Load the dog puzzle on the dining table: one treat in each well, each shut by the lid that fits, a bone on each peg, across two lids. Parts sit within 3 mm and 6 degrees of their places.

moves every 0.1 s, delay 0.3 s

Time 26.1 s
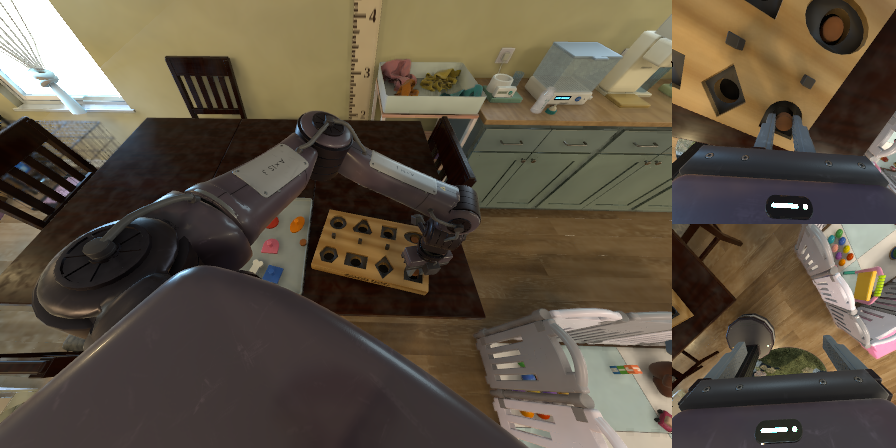C555 R634595255500600500583500444110e602503189 L555658319500600500599500516024e488560334 E535555

L499504500
L499504499
L498503500
L498501500
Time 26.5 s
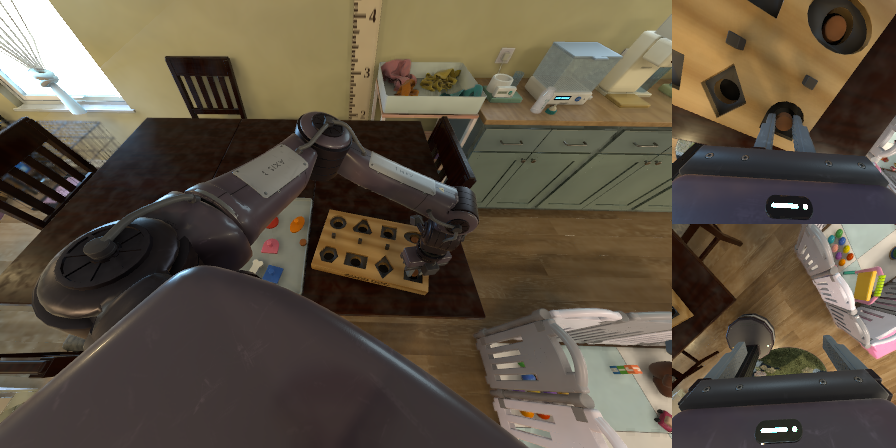C555 R634595255500600500583500444110e602503189 L555659319500600500599500516024e488560334 E535555

hold
hold
L498499500500500500503
hold
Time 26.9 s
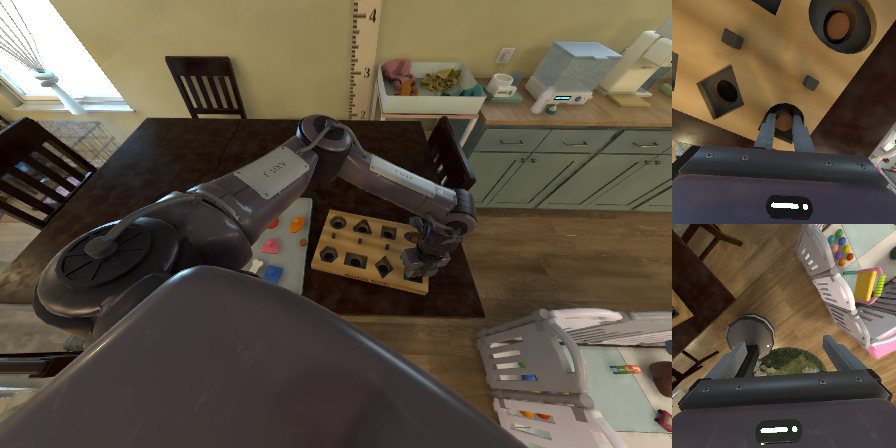C555 R634595255500600500583500444110e602503189 L555661319500600500599500516024e488561334 E535555

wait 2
L499495499
L499488499
L498485500
L498488500
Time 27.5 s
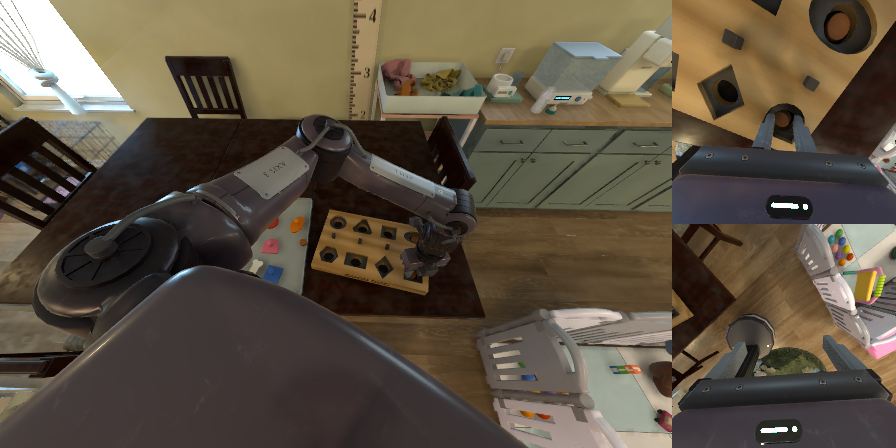C555 R634595255500600500583500444110e602503189 L554660319500600500599500516027e488561334 E535555

L499493499
L499497499
hold
hold
